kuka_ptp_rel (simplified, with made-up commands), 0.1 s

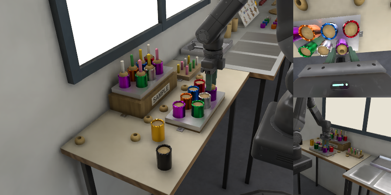R joints 1 27 117 0 36 -1, 382 -70 86, -1 0 -100, 0 -100 0, 40. Torso joints 424. Base. Camera 60 863 607, 48 -72 -50, -85 -52 -7

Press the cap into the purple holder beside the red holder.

PTP_REL {A1 0.02, A2 -0.81, A3 -0.22, A4 0.00, A5 1.04, A6 -0.02}
GRIP(49.2)
